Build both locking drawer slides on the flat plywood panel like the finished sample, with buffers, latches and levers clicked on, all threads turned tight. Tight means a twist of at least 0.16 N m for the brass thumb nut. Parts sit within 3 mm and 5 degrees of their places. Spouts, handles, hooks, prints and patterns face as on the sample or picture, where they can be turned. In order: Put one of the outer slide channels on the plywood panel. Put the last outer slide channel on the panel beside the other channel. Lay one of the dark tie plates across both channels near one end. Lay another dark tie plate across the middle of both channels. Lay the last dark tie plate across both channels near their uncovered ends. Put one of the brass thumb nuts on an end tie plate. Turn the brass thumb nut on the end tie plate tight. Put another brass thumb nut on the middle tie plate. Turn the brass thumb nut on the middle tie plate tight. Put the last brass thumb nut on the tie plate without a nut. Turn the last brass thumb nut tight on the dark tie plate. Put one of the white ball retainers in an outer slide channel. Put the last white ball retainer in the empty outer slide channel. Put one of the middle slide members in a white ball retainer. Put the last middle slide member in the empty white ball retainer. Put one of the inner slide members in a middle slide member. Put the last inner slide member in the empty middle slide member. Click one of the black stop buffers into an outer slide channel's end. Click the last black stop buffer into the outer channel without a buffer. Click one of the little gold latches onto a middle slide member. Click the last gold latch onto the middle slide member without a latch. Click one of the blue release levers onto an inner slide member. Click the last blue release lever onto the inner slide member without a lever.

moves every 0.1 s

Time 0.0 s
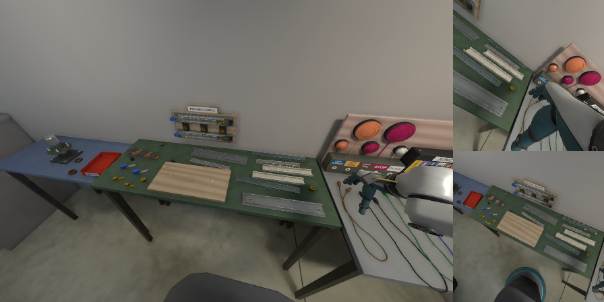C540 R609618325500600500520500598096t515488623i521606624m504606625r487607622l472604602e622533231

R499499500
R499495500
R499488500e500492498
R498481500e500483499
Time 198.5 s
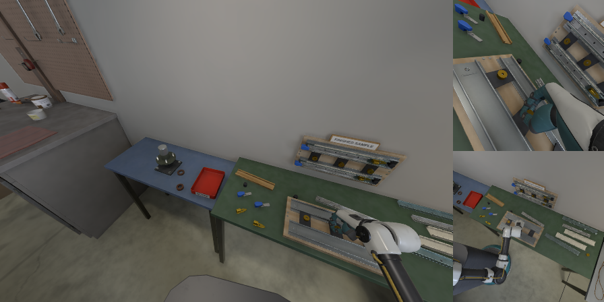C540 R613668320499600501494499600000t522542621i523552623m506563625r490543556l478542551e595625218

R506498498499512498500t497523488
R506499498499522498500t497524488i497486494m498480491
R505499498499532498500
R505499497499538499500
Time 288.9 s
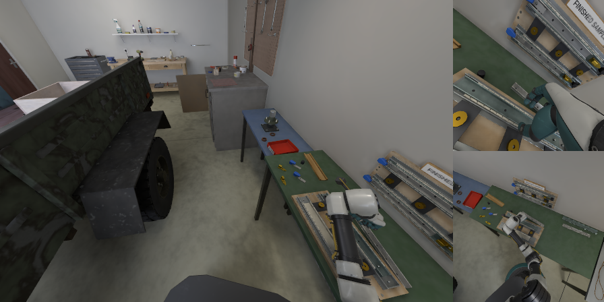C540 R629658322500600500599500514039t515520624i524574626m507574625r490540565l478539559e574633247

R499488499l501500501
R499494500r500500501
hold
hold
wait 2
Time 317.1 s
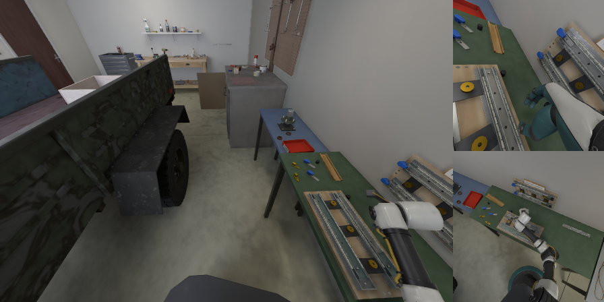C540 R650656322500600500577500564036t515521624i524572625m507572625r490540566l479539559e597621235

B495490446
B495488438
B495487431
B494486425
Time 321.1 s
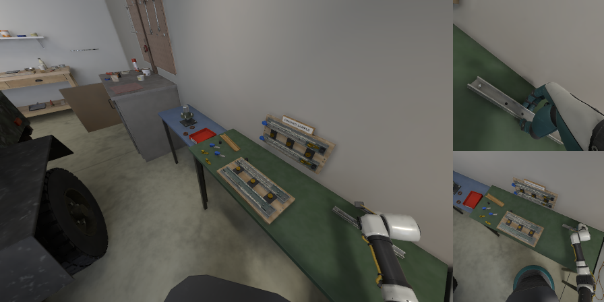C540 R651674322500600500577500564021t515528624i524563626m506564625r490540565l479539558e591626236

Rm499481490r500500497
Rt506541480i496477491m499480490r500500497l501501497
Rr500500497
R499494500r500500497l500500498
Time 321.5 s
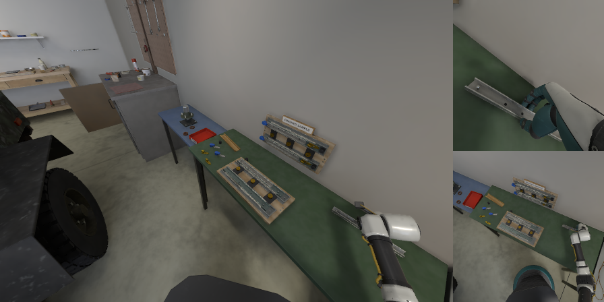C540 R651674322500600500577500563019t515528624i528562625m506563625r490540561l479540555e591626236

R499486500t506542479r500500497l500500498
R499472500
R498458500
R493455502500504500500r499501498l500501498
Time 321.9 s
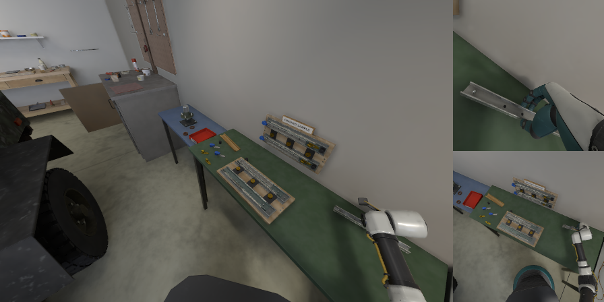C540 R650666322500600500577500564019t513528624i528560625m507563625r491540558l479540553e594624234

R485463507500510500500
R474478513500518500500t509543478i492479490
R465489517500524500500t510543478r500501499l500501499
R460496520500527500500
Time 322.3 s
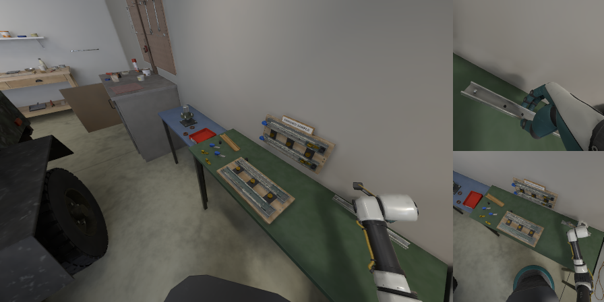C540 R642656326500600500589500546019t514528624i527561625m507563625r490541557l478541551e587627243

R459498520500528500500
R461498519500527500500i494477490r500502499
R464498517499525500500
R470498514499521500500
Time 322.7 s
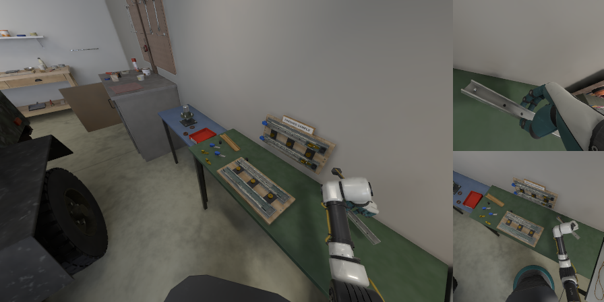C540 R628656333500600500599500511019t515528624i531560625m507563625r490543556l478541551e571629259

R479498509500514500500i489477489
R488497505500508500500
hold
Rt508543478i498477489m499482491
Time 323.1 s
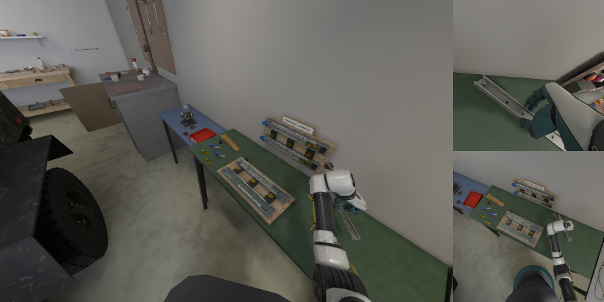C540 R622656336500600500600500497019t517528624i521562625m506561624r490543556l478541551e565628265

Rt504543478i500477490m500485493
hold
Rt500543478i495475489 B500500501
Ri500476490m499486493 B500501507
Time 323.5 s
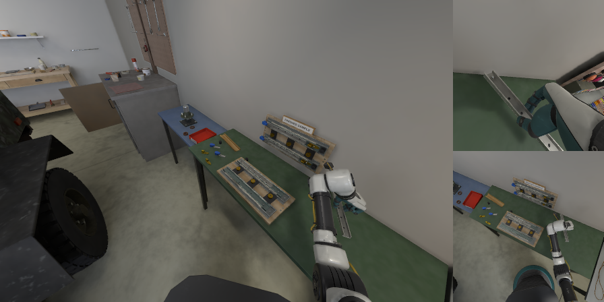C540 R622656336500600500600500497018t523529624i518563625m507560624r490543556l478541551e565628265

Rt497541479 B499502518
B498503530
Rt496541479 B497504543
B496506553
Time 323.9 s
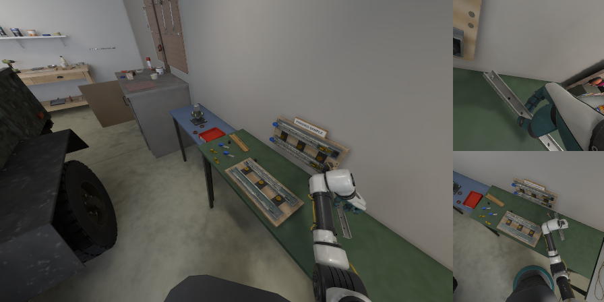C540 R622656336500600500600500497018t522529624i518563625m507560624r490543556l478541551e565628265

Rt495541479 B496507562
B495508569
B495508574
B494508577
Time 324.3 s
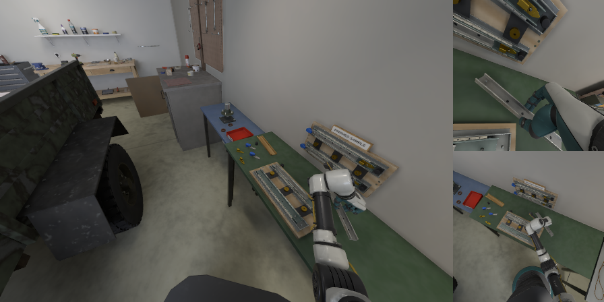C540 R622656336500600500600500497019t516529624i518563625m507562625r490543556l478541551e565628265

Rt500541480m498482492 B494508578
B495508577
B495508573
Rt504540480m500480490 B496507565
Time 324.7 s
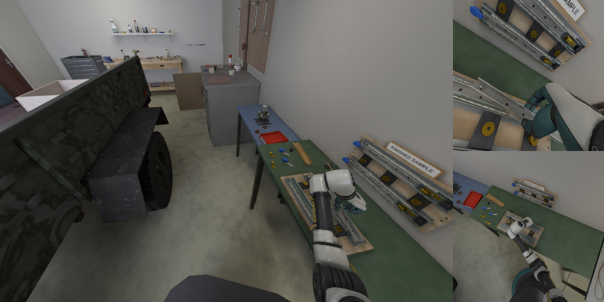C540 R622656336500600500600500497019t512529624i518563625m505564625r490543556l478541551e564628267

B496506557
B497505547
B497504537
B498503525
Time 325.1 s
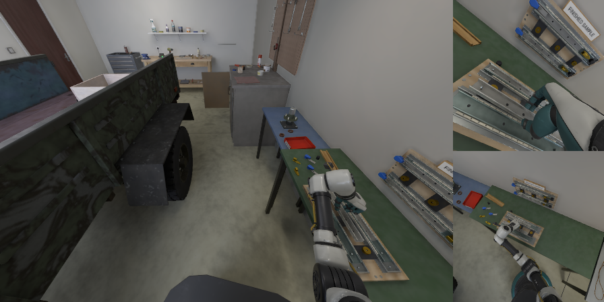C540 R623656336500600500600500497019t511529624i518563625m504563625r490543556l478541551e565628265

B499502511
hold
hold
hold
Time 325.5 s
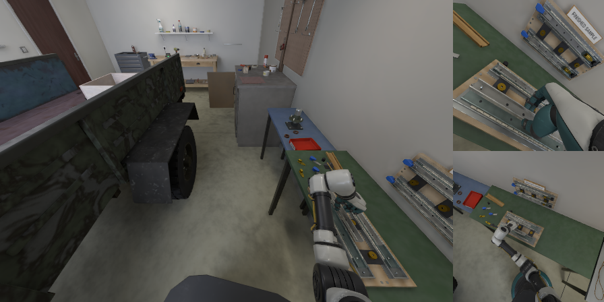C540 R623656336500600500600500497019t511529624i518563625m504563625r490543556l478541551e565628265

hold
hold
R497497500501500502500
R496497501501500505500
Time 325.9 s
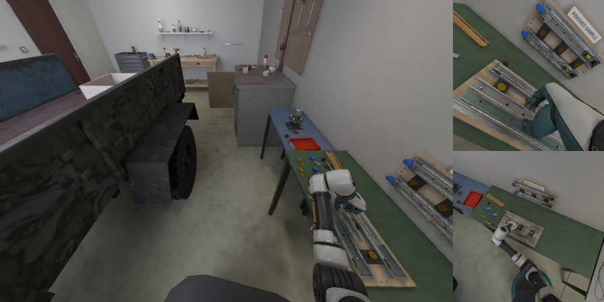C540 R622656336500600500600500497019t511529624i518563625m504563625r490543556l478541551e565628265

R495498502502500509500
R495499502503500511500
R495506501503500510500
R496512500502500507500
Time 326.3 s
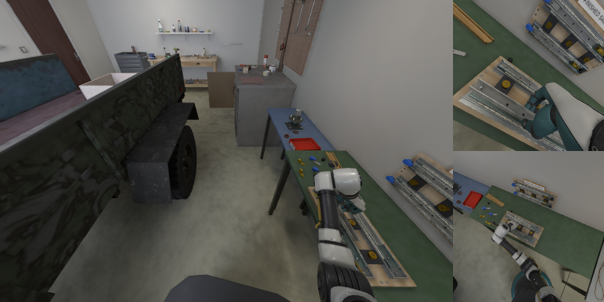C540 R620657337488599503599512497019t511529624i518563625m504563625r490543556l478541551e568626265

R497514500
R499512499
R499510500
R500509499
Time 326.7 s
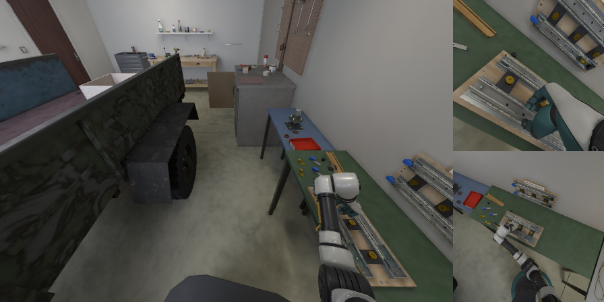C540 R620663337483599504599517498019t511529624i518563625m504563625r490543556l478541551e568627264

R501504499
R503501499t503540481i502475490
R503498499500500499500
R503498499500500498500
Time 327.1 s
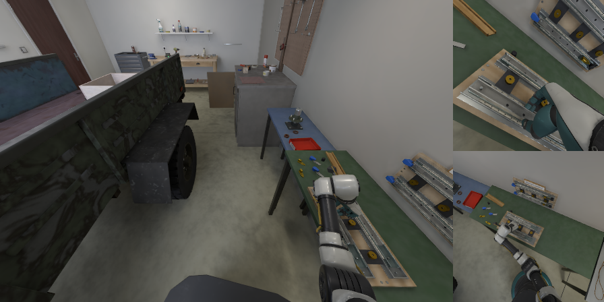C540 R621665337484599504599517498019t510529624i516563625m504563625r490543556l478541551e568627264

R500498500500500494500
R497499500500500490500i504475489
R495499499500500488500
R495499499500500489500
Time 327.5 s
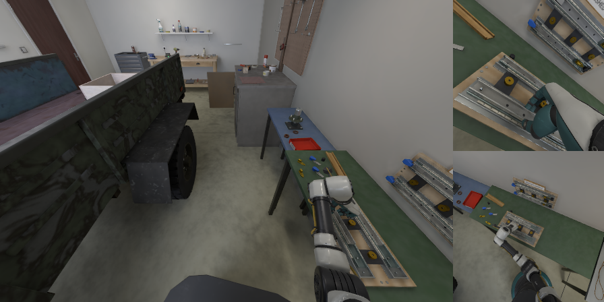C540 R621666337494600504600506497019t510529624i516562625m503563625r490543556l478541551e565629263

R496499499500500493500
R497499500
hold
R498498499
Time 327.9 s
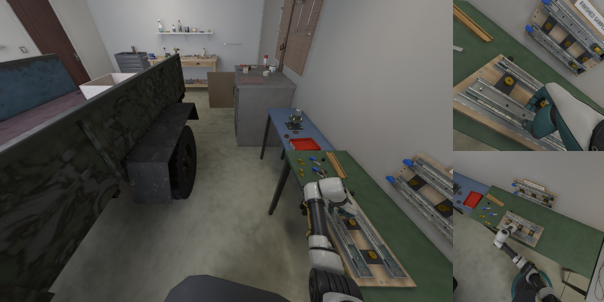C540 R621666337501600503600500497019t510529624i517562625m504563625r490543556l478541551e563630263

hold
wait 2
R498499499t501522493i503484494m501490496
Rt499500500i500499500m500499500
Rt500498500i499502500m500502500
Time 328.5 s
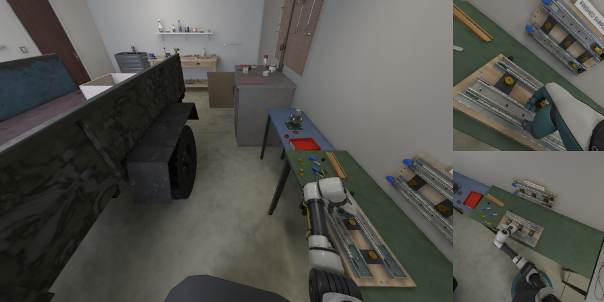C540 R620666337501600503600500497021t511527624i518562625m504563624r490543556l478541551e562630263

Rt499497499i499505500m499505500
Rt501494499i500508500m500509501r500499502l500499501
Rt503495500i503506500m501510501r500497503l501498505
Rt504498501i503504500m502510502r500498506l500499504
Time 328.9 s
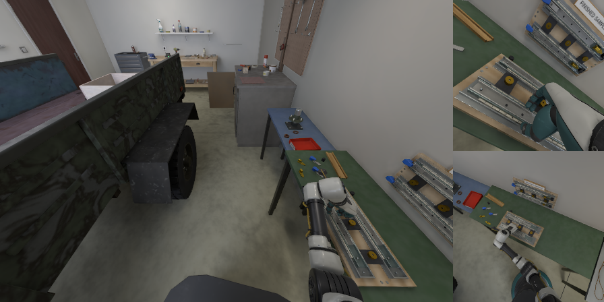C540 R620666337500600503600500497032t511521624i517569625m504567624r490542557l478540552e563630263

Ri505501500m503510502r500499504l501498504
R500495500t502502500m502500500l500499505
R499490500i503500500m501497500r500500502
R499482500t501501500i502500500m500495500r500500502l500501503
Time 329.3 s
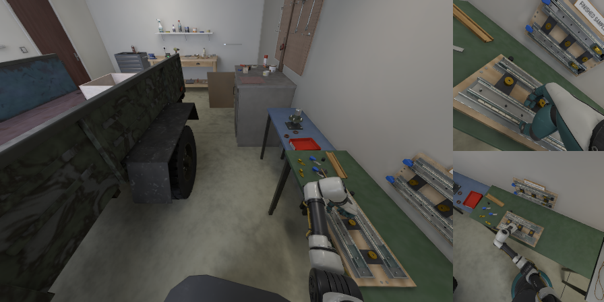C540 R620665337500600503600500497034t514523624i522570625m506573625r490541562l478539558e563629263

R499476499r500500502l501500501
R499475499r500500502l501500501
R499480499r500500502
R499488499r500500502
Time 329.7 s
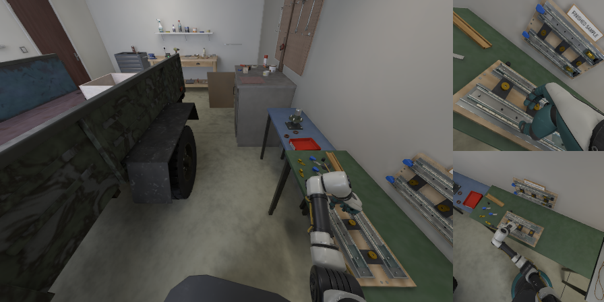C540 R620657337500600504600500498032t515523624i524570625m506570626r490541564l479539560e564629264

R499494499
hold
Rr500500501
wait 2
Rt500496501i499505501m500496498
Rt500486502i497517502m499483486
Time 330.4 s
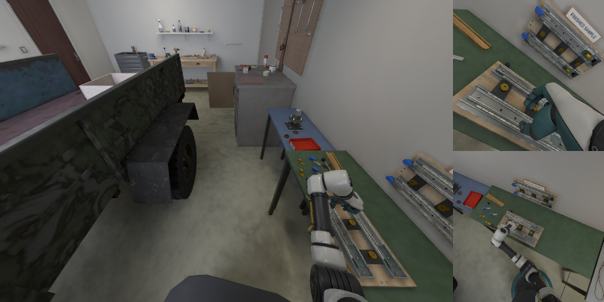C540 R620656337500600503600500497033t515522624i524571625m506569625r490541566l479539560e564628265

Rt500474501i496526501m499476469
Rt501470498i495529498m500478460
Rt501478496i494520496m501489466
hold
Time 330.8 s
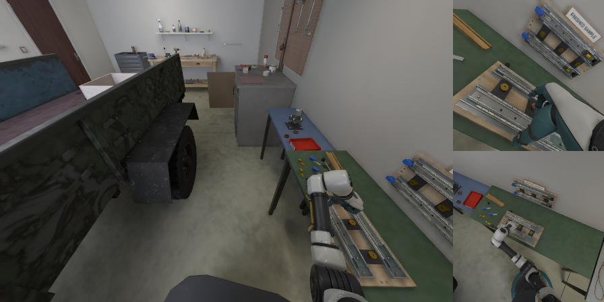C540 R620656337500600503600500497065t515492624i518603625m506543585r490541566l479539560e564628265

Rt500495499
Rm500501495
hold
hold
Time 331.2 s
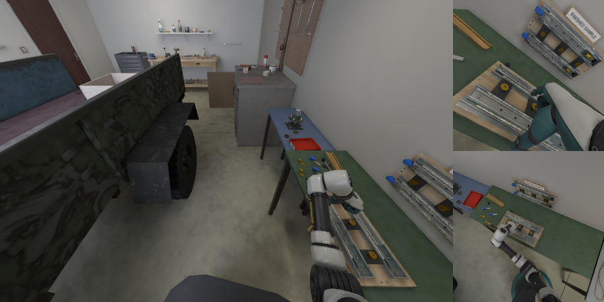C540 R620656337500600503600500497072t515488623i515606624m506543576r490541566l479539560e564628265

hold
hold
R503498505499500500500t500512502i500488502
R507498510498500500500t500517502i500482502
R509498512497500500500t500516501i500484501
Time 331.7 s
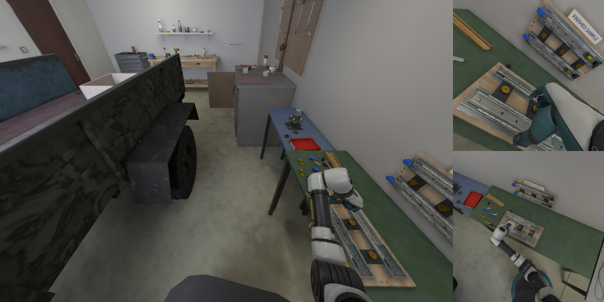C540 R622656340500600502600500497053t515500625i515592626m506544574r490541566l479539560e564627267

R507498509t500511500i500488500
R503498505t500510500i500488500
Rt500514500i500488500
R499498499500501500500t500512500i500488500
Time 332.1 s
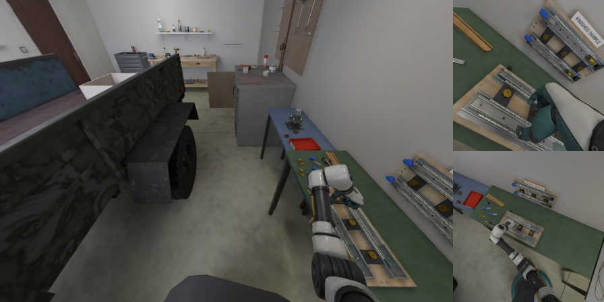C540 R624656342500600500600500497032t515514625i515578625m506544574r490541566l479539560e565624270

Rt500510500i500493500
Rt500508500i500495500
Rt500502500i500496500
Rt500503500
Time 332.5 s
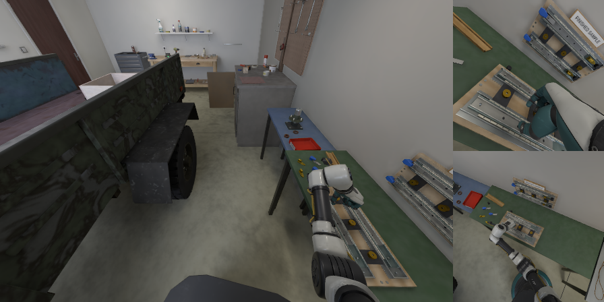C540 R624656342500600500600500497020t515522625i516571625m506544574r490541566l479539560e566624270

Rt500507498i500491498m500500499r500500499l500500499
Rt500505499i500495499m500499500 B501500500
Rt499500500i500501500m500500501r500499500l500501500 B505499500
Rt500497501m500500501r500500501 B510498500
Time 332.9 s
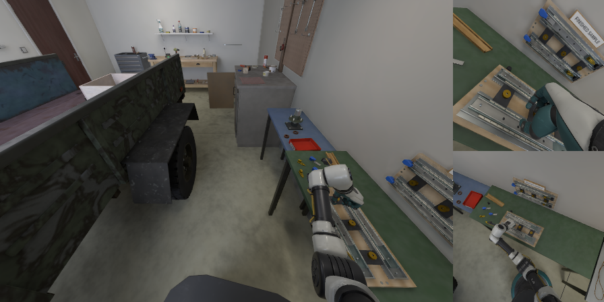C540 R624656342500600500600500497013t515527624i516566625m506543574r490540565l479539559e566624271

Rl500500501 B516497501
Ri499501500 B521496501
B526495501
B530494501
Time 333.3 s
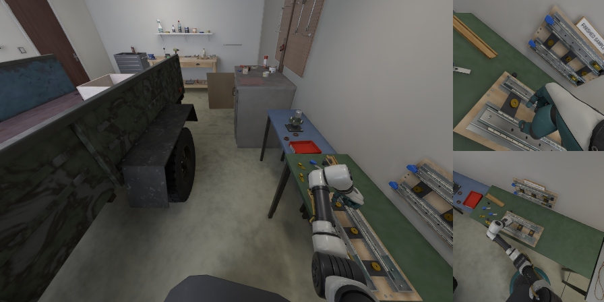C540 R624656342500600500600500497017t515524625i515569625m506543574r490540566l479539560e565624270

B534493502
B538492502
B541492502
B545491502
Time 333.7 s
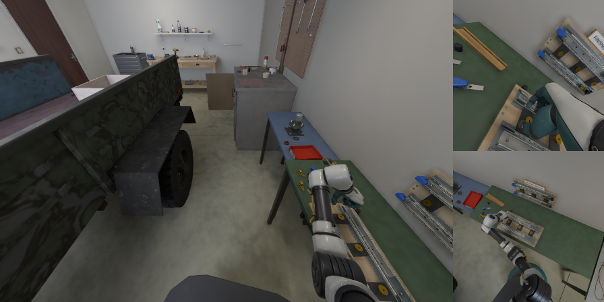C540 R624656342500600500600500497017t515524625i515569625m506543574r490540566l479539560e565624269

B547491502
B548490502
B549490502
B550490502
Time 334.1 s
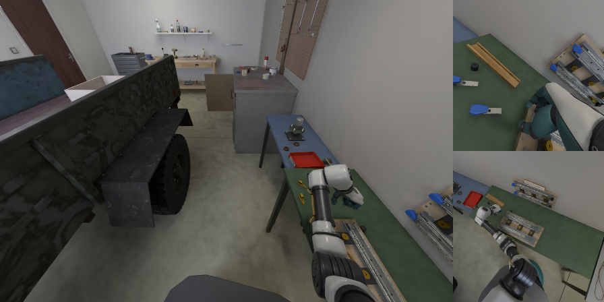C540 R624656342500600500600500497017t515524625i515569625m506543574r490540566l479539560e564624268

B550491502
B548491502
B547491502
B545491502
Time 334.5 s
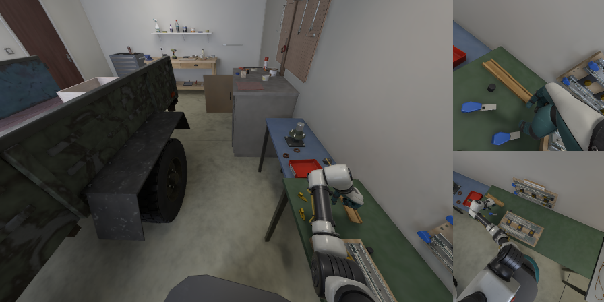C540 R624656342500600500600500497017t515524625i515569625m506543574r490540566l479539560e565624268

B542492502
B539492502
B535493502
B531494502
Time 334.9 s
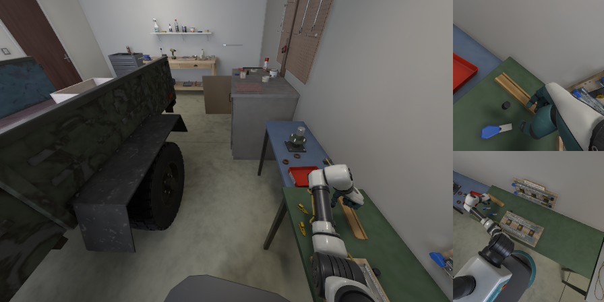C540 R624656341500600500600500497017t515524625i515569625m506543574r490540566l479539560e565624270

B527495501
B522495501
B516496501
B511498500
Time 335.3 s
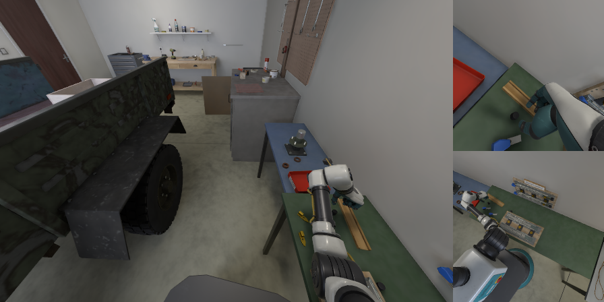C540 R624656341500600500600500497017t515524625i515569625m506543574r490540566l479539560e565624269

B506499500
hold
hold
hold
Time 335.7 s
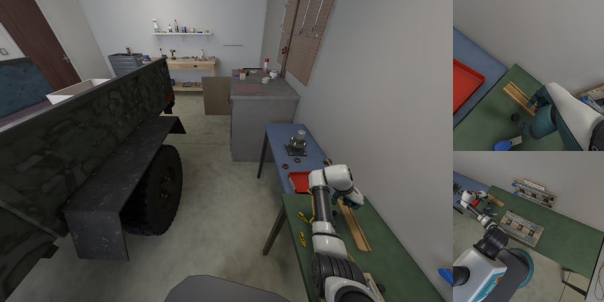C540 R624656341500600500600500497017t515524625i515569625m506543574r490540566l479539560e566624270

hold
hold
hold
hold
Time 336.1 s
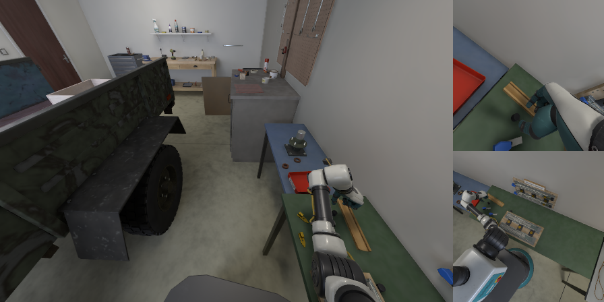C540 R624656342500600500600500497017t515524625i515569625m506543574r490540566l479539560e565624270

hold
hold
R502505496500501500500
R505513493
R505524493
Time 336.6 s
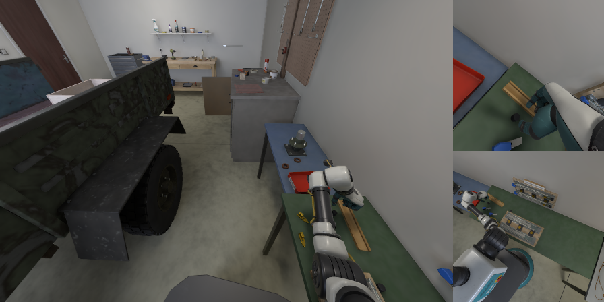C540 R625658341500600500600500496017t515524625i515569625m506543574r490540566l479539560e566624270

R501530496
R499530499
R498524499
R498515499
